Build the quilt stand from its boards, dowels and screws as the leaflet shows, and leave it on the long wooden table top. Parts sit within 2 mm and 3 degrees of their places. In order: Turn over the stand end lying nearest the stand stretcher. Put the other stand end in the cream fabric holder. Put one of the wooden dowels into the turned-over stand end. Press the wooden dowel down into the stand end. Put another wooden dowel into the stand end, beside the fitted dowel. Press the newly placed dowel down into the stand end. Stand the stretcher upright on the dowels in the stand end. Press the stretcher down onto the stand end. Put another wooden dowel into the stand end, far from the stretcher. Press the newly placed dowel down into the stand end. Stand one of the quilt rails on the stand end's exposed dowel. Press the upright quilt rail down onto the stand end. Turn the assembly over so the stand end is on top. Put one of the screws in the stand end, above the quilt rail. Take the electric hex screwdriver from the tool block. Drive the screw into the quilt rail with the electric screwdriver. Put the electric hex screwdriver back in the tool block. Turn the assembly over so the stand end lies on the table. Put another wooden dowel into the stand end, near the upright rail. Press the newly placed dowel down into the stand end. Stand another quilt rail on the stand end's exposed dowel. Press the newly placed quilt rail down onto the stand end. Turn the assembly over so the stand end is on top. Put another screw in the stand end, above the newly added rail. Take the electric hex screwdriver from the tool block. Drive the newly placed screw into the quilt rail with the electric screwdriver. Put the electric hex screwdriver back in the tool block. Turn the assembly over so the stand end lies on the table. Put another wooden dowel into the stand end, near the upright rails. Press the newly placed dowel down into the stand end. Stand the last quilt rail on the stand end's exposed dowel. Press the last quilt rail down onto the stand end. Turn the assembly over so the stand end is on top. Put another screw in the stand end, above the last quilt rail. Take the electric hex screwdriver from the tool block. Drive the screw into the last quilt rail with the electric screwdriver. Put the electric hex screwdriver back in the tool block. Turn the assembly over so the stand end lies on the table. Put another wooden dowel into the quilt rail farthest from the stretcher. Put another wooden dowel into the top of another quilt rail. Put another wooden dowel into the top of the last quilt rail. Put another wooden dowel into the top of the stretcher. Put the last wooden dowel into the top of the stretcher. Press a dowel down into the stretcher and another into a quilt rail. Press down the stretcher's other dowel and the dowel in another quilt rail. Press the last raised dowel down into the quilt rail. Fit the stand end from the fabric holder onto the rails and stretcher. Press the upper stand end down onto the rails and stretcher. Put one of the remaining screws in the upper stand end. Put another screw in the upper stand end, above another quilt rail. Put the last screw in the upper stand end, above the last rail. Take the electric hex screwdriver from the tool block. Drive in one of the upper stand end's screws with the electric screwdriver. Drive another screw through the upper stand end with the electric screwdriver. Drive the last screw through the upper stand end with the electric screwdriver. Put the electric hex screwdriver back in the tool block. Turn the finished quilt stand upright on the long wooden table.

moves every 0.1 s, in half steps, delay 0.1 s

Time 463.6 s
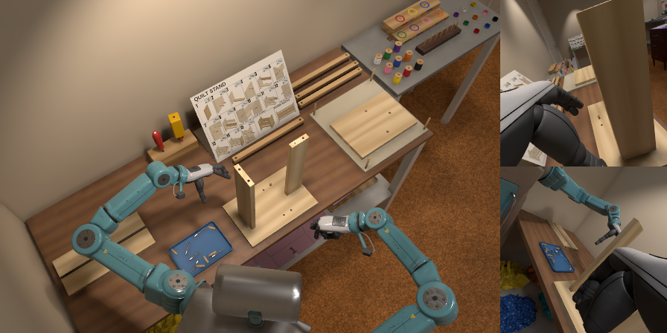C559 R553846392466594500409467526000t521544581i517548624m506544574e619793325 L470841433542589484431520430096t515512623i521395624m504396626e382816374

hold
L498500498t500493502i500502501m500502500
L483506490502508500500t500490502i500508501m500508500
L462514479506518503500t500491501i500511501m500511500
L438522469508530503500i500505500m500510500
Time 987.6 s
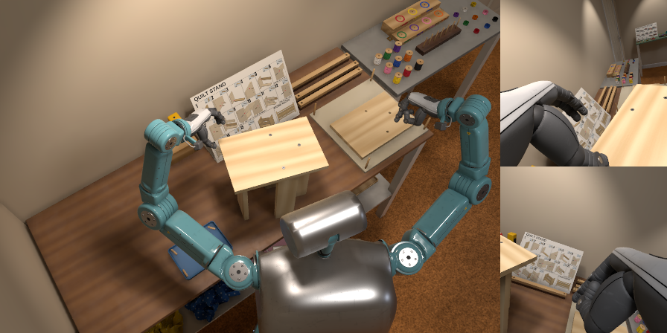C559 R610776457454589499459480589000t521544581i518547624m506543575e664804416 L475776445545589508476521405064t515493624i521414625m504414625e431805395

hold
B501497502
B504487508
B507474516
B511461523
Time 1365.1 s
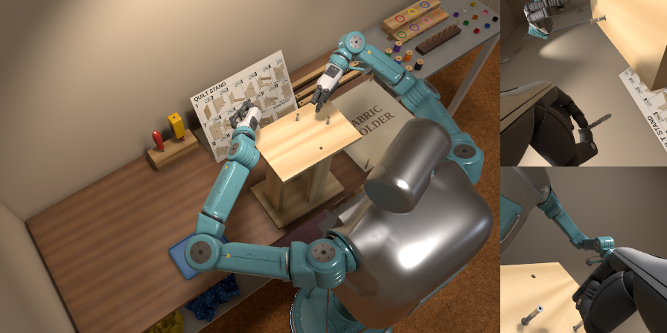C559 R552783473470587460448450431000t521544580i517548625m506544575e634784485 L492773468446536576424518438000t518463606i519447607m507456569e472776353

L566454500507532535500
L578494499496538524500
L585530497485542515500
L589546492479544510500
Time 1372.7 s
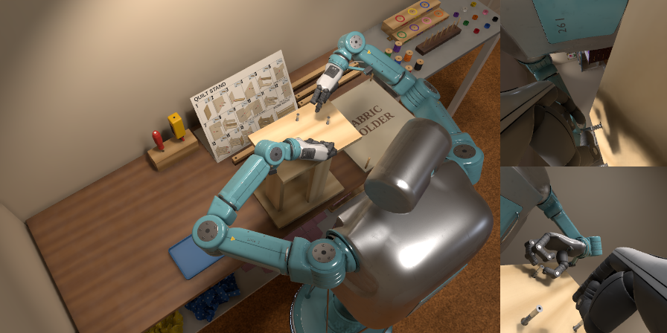C559 R552783473470587460448450431000t521544580i517548625m506544575e634784485 L556793447539551576409510540006t517468606i518438608m507456574e476781365

L486484473
L488484475
hold
hold
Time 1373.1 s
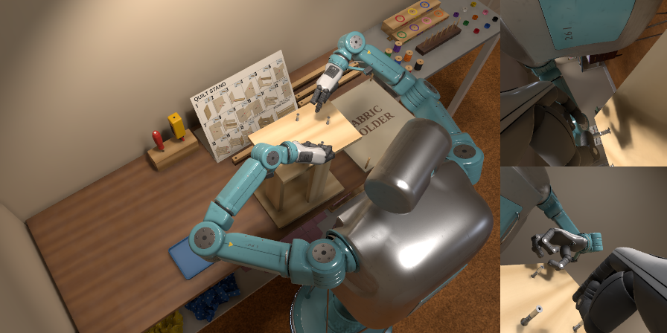C559 R552783473470587460448450431000t521544580i517548625m506544575e634784485 L554791443539551576409510540006t517468606i518438608m507456574e474780361

hold
hold
R502498500 L488498495494492496500
R506498503 L476494494489486489500
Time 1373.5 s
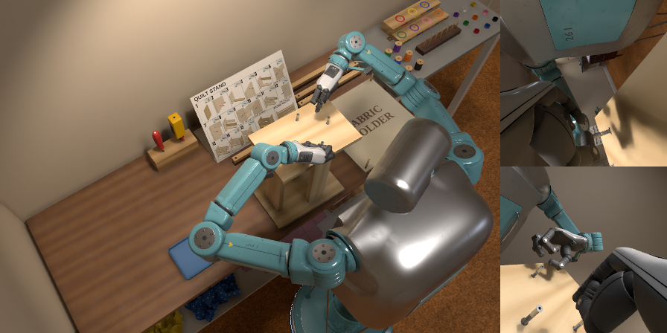C559 R552783473470587460448450431000t521544580i517548625m506544575e634784485 L552790443538552576408513536006t517468606i518438608m507456574e474780360

R506498504 L472494494487484487500
R506498504 L472494494487484487500
R506498504 L474494494487482489500
R508498505 L474494494487482489500
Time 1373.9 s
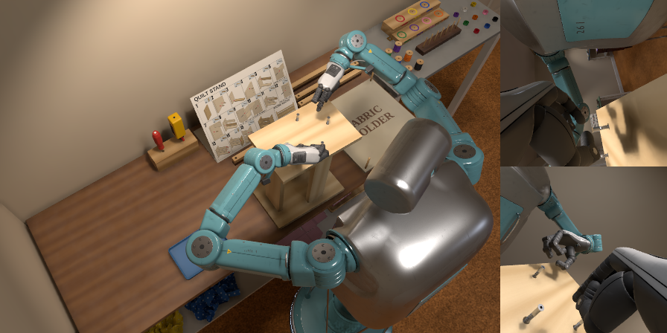C559 R553782474470587460448450431000t521544580i517548625m506544575e634784485 L547789442534556576406523525006t517468606i518438608m507456574e472780353

R508498505 L472494494487482487500
R506498504 L468492493487482485500e495488465
R506498504 L468492493487482485500
R508498505 L468492493487482487500
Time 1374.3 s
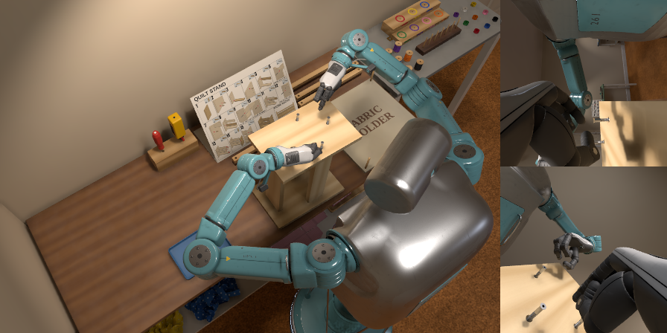C559 R555782475470587460448450431000t521544580i517548625m506544575e635784485 L540788440530560574407534510006t517468606i518438608m507456574e471777347

R509498507 L474494494487484489500
R511496509 L478494494489486491500
R513496511 L474496494489484489500
R515496509 L466494493485480485500
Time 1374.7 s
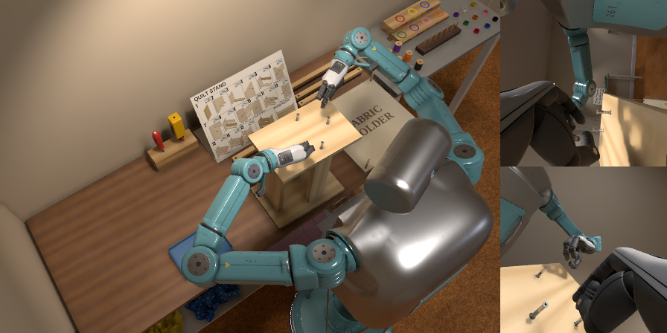C559 R557781477470587460448450431000t521544580i517548625m506544575e637783486 L535787439526564572409542496006t517468606i518438608m507456574e471776341

R513496509 L462492493483476483500
R513496509 L460490493481474482500
R513496509 L458490492481474482500
R515496509 L457490490482474480500
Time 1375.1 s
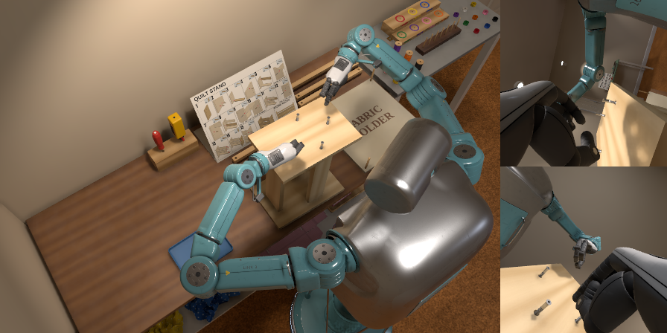C559 R560780479470587460448450431000t521544580i517548625m506544575e639783486 L527785437523570567418551474006t517468606i518438608m507456574e471773334

R515494509 L457490490482474480500
R513494511 L459490490481476482500
R513496511 L458492492479476482500
R513496511 L457492492480474480500
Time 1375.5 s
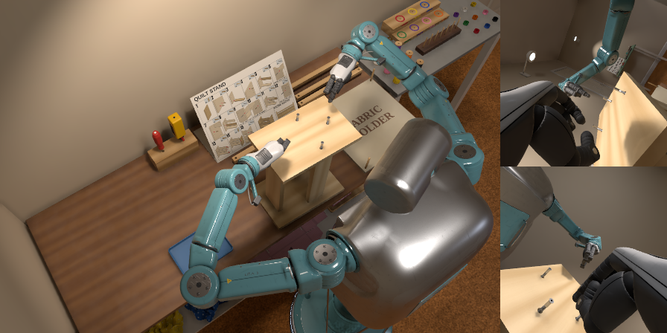C559 R563779481470587460448450431000t521544580i517548625m506544575e640782486 L518784435521576561432557453006t517468606i518438608m507456574e472770327

R513496509 L457492492482474480500
R513496509 L458490492481474482500
R513496509 L457490492481474482500
R515496509 L457490492481474482500
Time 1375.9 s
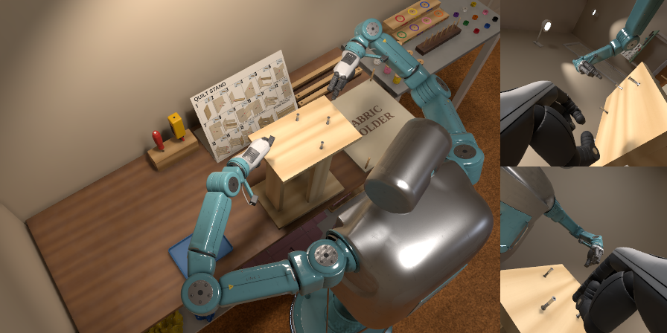C559 R566779483470587460448450431000t521544580i517548625m506544575e642781486 L509782433521581554451557434006t517468606i518438608m507456574e473767322

R515496509 L457490492481474482500
R513496509 L459490490480474480500e503484486
R513496509 L457492490480474480500e503484490
R513496509 L455492492481474482500
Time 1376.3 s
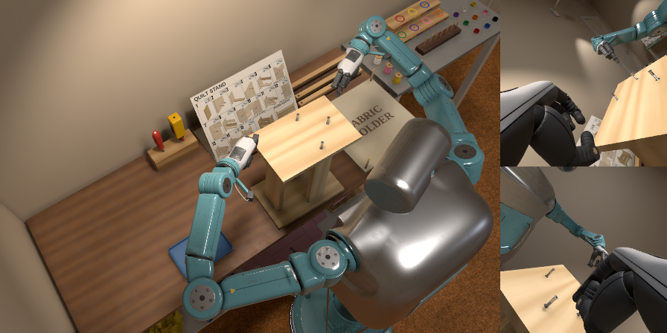C559 R569778485470587460448450431000t521544580i517548625m506544575e643781487 L499780431523586546473551419006t517468606i518438608m507456574e474764319

R513496509 L457492492481474482500
R513496511 L457492492481474482500
R513496511 L457492490481474482500
R513496509 L457492490480474480500
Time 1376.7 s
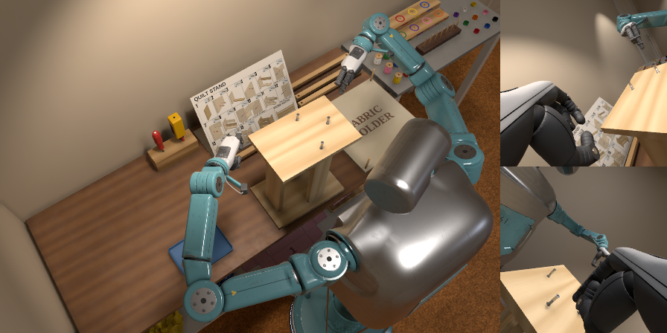C559 R572777487470587460448450431000t521544580i517548625m506544575e644780487 L490779429527588539495542409006t517468606i518438608m507456574e475763318

R513496509 L453488486481476482500
R513496509 L446484479483478483500
R513496509 L435474466485480485500
R513496507 L428466454485482487500
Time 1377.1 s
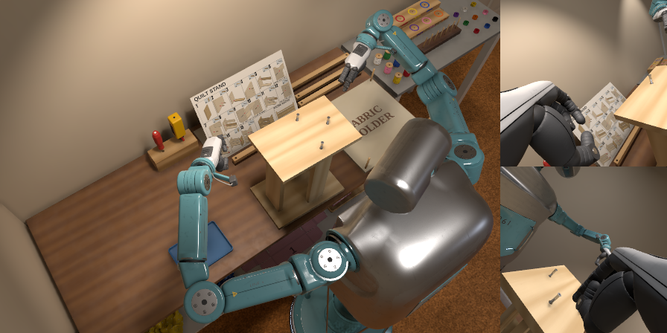C559 R574776489470587460448450431000t521544580i517548625m506544575e646779487 L479775424533589533515529406006t517468606i518438608m507456574e475762317

R511496507 L432468452487484491500
R507496507 L443474461491488493500
R506498504 L460482473494492496500
R504500502 L475488482496494496500
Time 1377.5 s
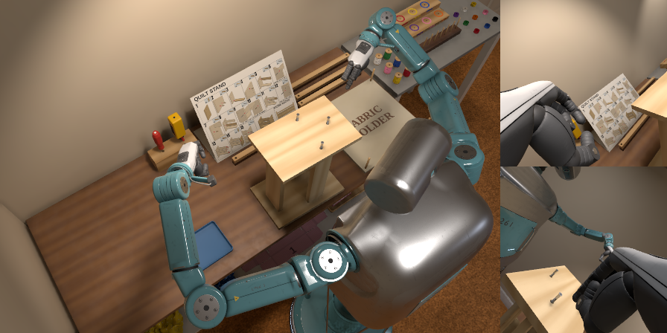C559 R576775490470587460448450431000t521544580i517548625m506544575e646778487 L467769415535589529525521406006t517468606i518438608m507456574e476761316

R502500502 L487492491
hold
hold
hold
B500500495
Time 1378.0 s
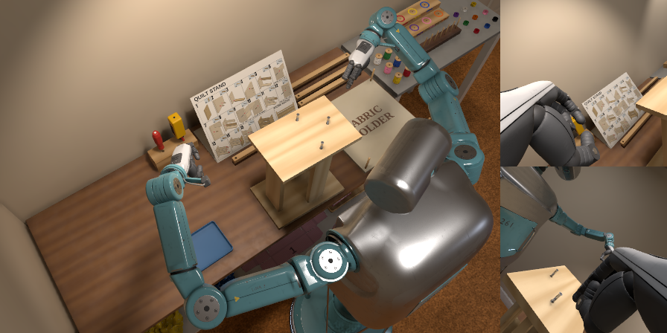C559 R576775490470587460448450431000t521544580i517548625m506544575e646778487 L466768414536589529527520406006t517468606i518438608m507456574e476761316

B500499482
B501497464
B501496449
B502495441
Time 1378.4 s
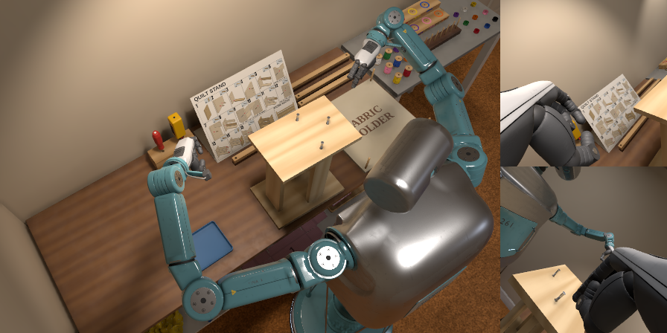C559 R586775492467587463443450435000t521544580i517548625m506544575e658778483 L470768425538589527520521404006t517468606i518438608m507456574e472761329

B502495441
B501496449
B500497463
L498500498500500500500 B500499481
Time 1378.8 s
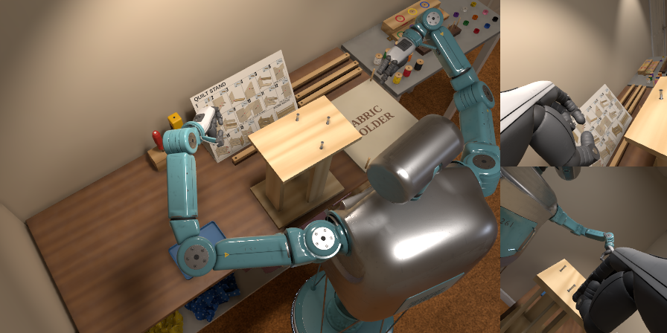C559 R608775495461587468433450445000t521544580i517548625m506544575e676778474 L482768448542589520503520402006t517468606i518438608m507456574e468761351

L498500498
hold
hold
L502500500
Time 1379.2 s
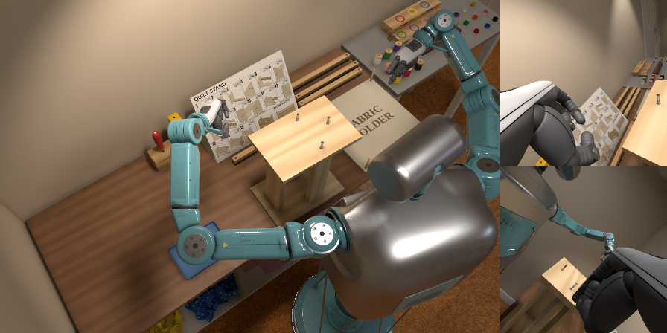C559 R610775495461587469432450446000t521544580i517548625m506544575e677778474 L483769449542589519501520402006t517468606i518438608m507456574e468761352

hold
hold
hold
R500502500 L500502500
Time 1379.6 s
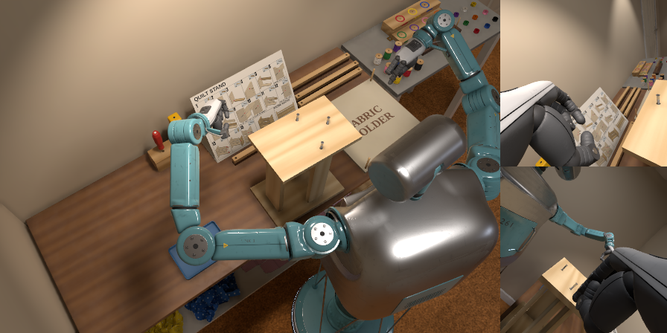C559 R610775495461587469432450446000t521544580i517548625m506544575e677778474 L484769449542589519501520402006t517468606i518438608m507456574e468761352

R500508500e502506500 L500508500e500512502
R500518502e504514502 L500518502e497528506
R500530502e506526503 L500530502e497542508
R500540502e508536503 L500540502e497548506
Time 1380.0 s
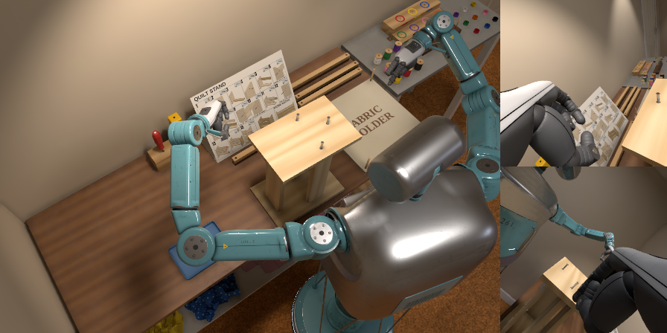C559 R610778495461587469432450446000t521544580i517548625m506544575e678781474 L484771450542589519501520402006t517468606i518438608m507456574e468766352

R500550500e510544503 L500550502e498550502
R500552500e508546505 L500552500e498552502
R500548500e506544504 L500546500e498550504
R498540500e506538504 L500540500e498544504
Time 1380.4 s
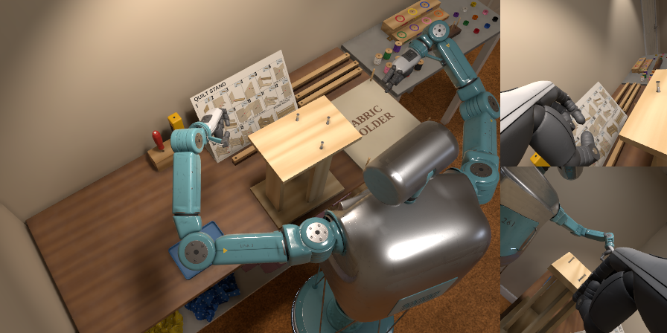C559 R610788495461587469432450446000t521544580i517548625m506544575e679791474 L484782450542589519501520402006t517468606i518438608m507456574e467777353

R498536500e505536506 L500536500e498540504
R500538500498500500500e505540506 L500538500e498544504
R502542502e505544506 L500542502498500500500e498546504
R500544502e505546506 L500546502e498546504
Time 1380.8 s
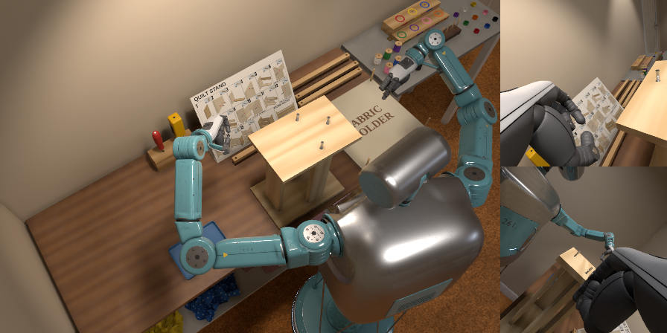C559 R610797495461587468432450447000t521544580i517548625m506544575e681799476 L484790450542589519501520402006t517468606i518438608m507456574e467786353

R500544500e505548506 L500546500e498548502
R500542500e505546506 L500542500e498548502
R500542500e507544507 L500540500e498546502
R500542500e507544507 L500542500e498546502
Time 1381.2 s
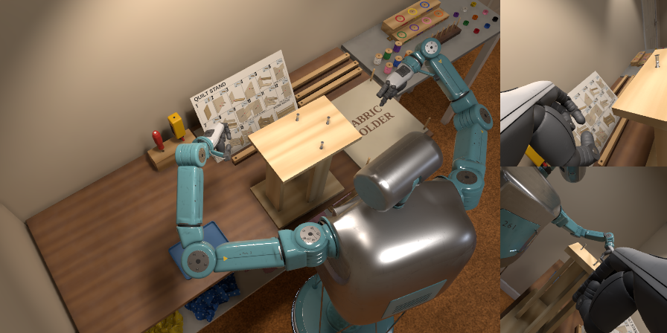C559 R610806495461587468432450447000t521544580i517548625m506544575e682809477 L484799450542589518502520402006t517468606i518438608m507456574e466796354

R500542500e505544506 L500542500e498546502
R500540500e505542506 L500540500e498540500
R500538500e507540507 L500538500e498538500
R500540500e507542507 L500540500e498540500
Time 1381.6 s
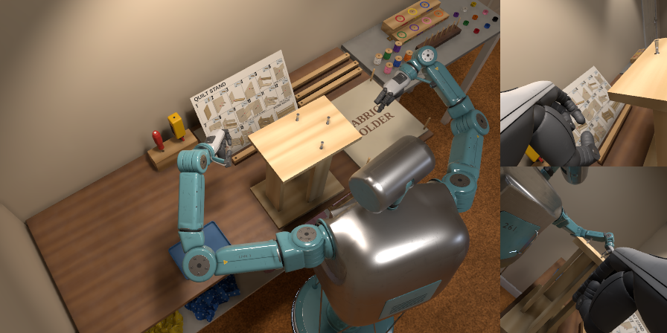C559 R610816495461587468432450447000t521544580i517548625m506544575e684818478 L484809450542589518502519402006t517468606i518438608m507456574e465805354

R500540500e507542507 L500540500e498540498
R500538498e507542507 L500540498e498538498
R500534498e507540507 L500534498e498538498
R500526498502500500500e505536508 L500526498e498538504
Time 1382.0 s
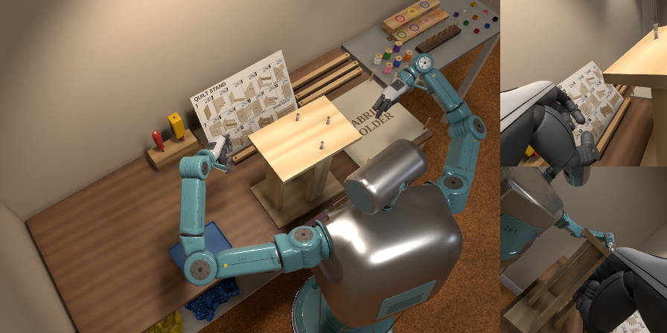C559 R610823495461587468432450447000t521544580i517548625m506544575e685826480 L484816450542589518502519402006t517468606i518438608m507456574e465813354

Re503522506 L502514498502500500500e498526504
R502502498 L502502498e500510500
hold
hold
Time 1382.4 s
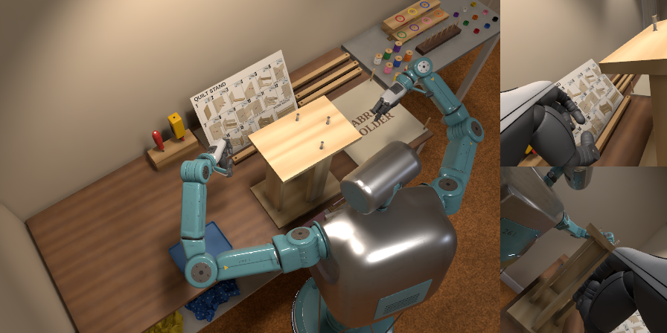C559 R610825495461587469432451446000t521544580i517548625m506544575e686829480 L484818450542589519502521402006t517468606i518438608m507456574e465816354

hold
hold
hold
Lt501503504i500497505m499500504
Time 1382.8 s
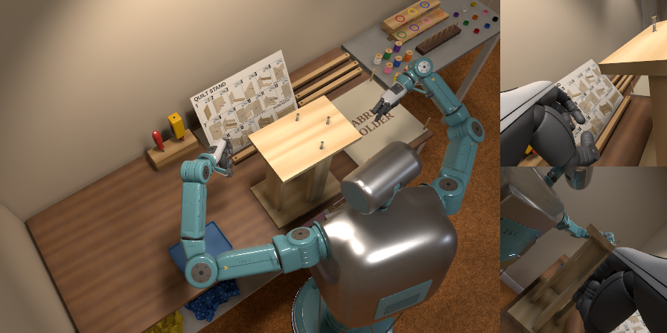C559 R610825495461587469432450446000t521544580i517548625m506544575e686829480 L484818449542589519502520402006t517468606i518438608m507456574e465816354

Lt501513513i499485514m499498518
Lt501527518i501469517m498479541
Lt500537512i503463509m498447545
Lt499529505i504476502m499447530
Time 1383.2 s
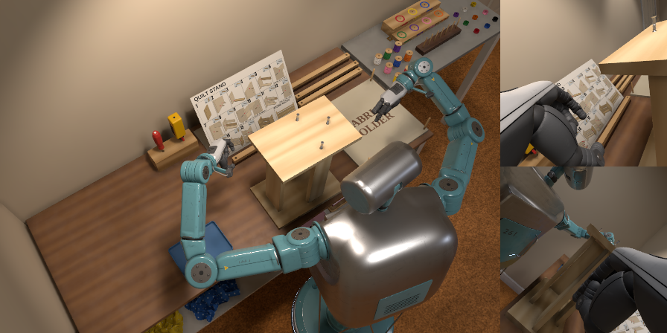C559 R610825495461587469432450446000t521544580i517548625m506544575e686829480 L484818450542589519502520402058t518494624i518407626m504437616e465816354

Lt497517499i503489499m500460510
Lt497507498i502496499m500480500
Lt498503499
hold
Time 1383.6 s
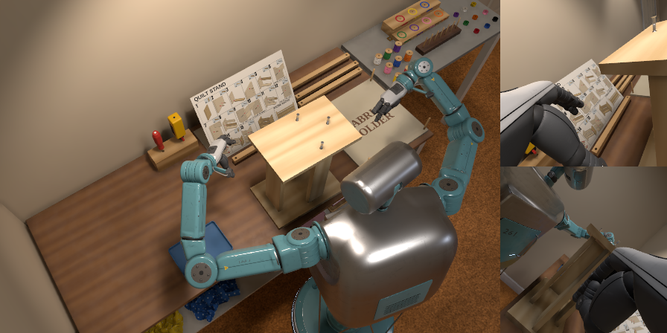C559 R610825495461587469432450446000t521544580i517548625m506544575e686829480 L484818450542589519502520402096t515512623i521397625m504394625e465816354

Li500497499m500499500
Lt500495501i500499499m500502500
L491502507502496496500t500489501i500505500m500508500
L483504517507488493500t500488501i500511500m500513500
L470506528513478487500t500487500m500513500
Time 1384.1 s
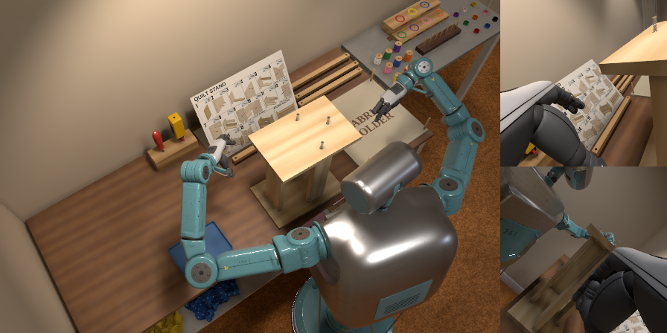C559 R610825495461587469432450446000t521544580i517548625m506544575e686829480 L482819451543587523506522403085t515502624i521404627m504401625e465816353

L461508537519470484500t500495500i500505498m500512500
L452510546522464480500t500494500m500505500
L447512552524460478500i500505500m500504500
L445512554526456476500t500491500m500501500
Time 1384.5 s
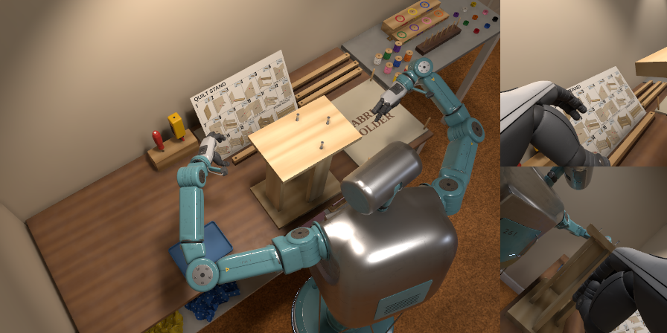C559 R610825495461587469432450446000t521544580i517548625m506544575e686829480 L473820461547576546533533412069t515494624i521410625m504412625e466814349

L445512554526456476500t500499500i500501500
L449512552524460478500i500501500m500501500
L456512548524464480500t500502500
L460510545522466482500
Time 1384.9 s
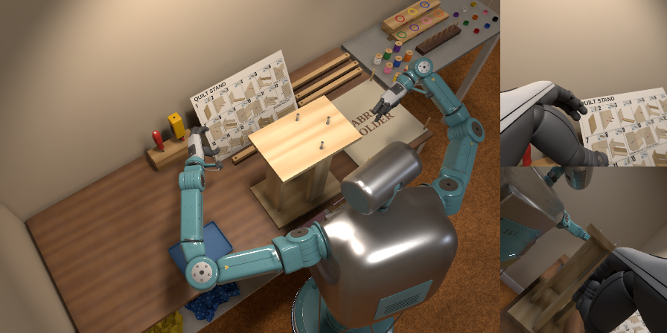C559 R610825495461587469432450446000t521544580i517548625m506544575e686829480 L463822472542561568559538429065t515492624i521413625m504413625e465816352

L464508543520468482500
L464508543520468482500
L460508547522466482500
L453508552524462480500
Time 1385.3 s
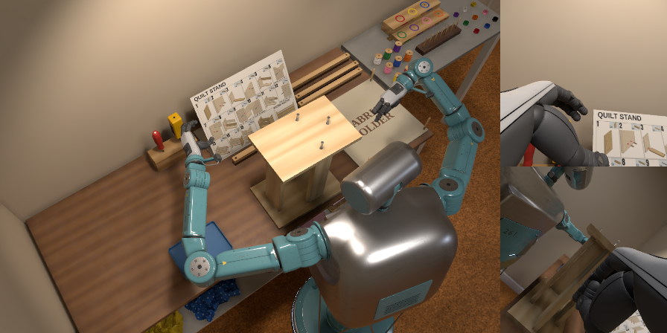C559 R610825495461587469432450446000t521544580i517548625m506544575e686829480 L455823481531545584578538450064t515492624i521413625m504413625e464825359

L449508558526458476500
L447510558526456476500
L449512558526454476500
L449510558526456476500
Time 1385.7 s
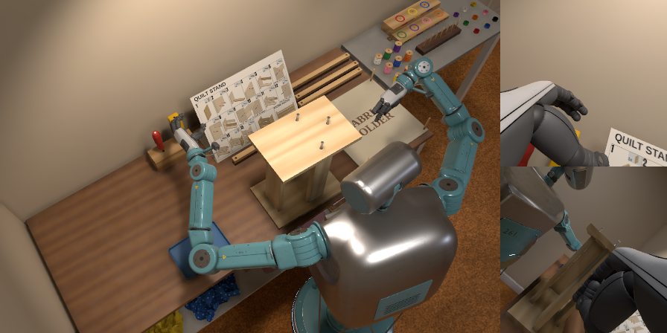C559 R610825495461587469432451446000t521544580i517548625m506544575e686829480 L444825493511525596594530482064t515492624i521413625m504413625e469847377

L451510560526456476500
L451510562526456476500e569550626
L455508558524458478500e566524620
L462506549522464482500e557502603
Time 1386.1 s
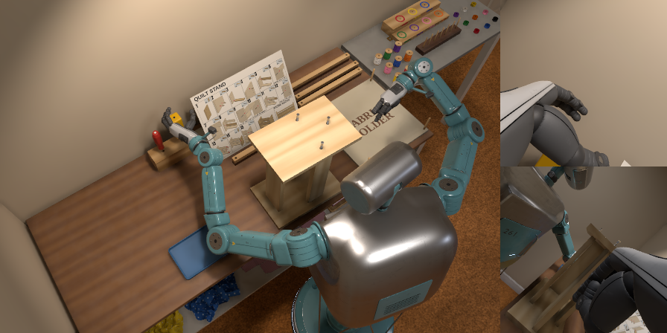C559 R610825495461587469432451446000t521544580i517548625m506544575e686829481 L432827506484508598598512515064t515492624i521413625m504413625e482858402

L473504538515474485500
L482502527511482491500
L489500515506488495500
hold
